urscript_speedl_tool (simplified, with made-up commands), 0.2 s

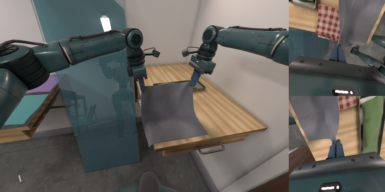R 235 287 471, -13 99 -3, -19 1 98, 2. L -8 286 425, 17 99 3, 18 0 -98, 2. Base. Head 2 38. Camera 1257, 0 61 79, 100 0 0

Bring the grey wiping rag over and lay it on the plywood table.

right: speedl(in_tool([0.000, -0.056, 0.026, -0.10, 0.02, -0.02]), a=5)
right: rq_move(248)
left: speedl(in_tool([-0.006, 0.052, 0.026, 0.10, 0.02, 0.02]), a=5)
left: rq_move(248)
set_base([0.000, 0.000, 0.00])
set_head([0.00, 0.00])
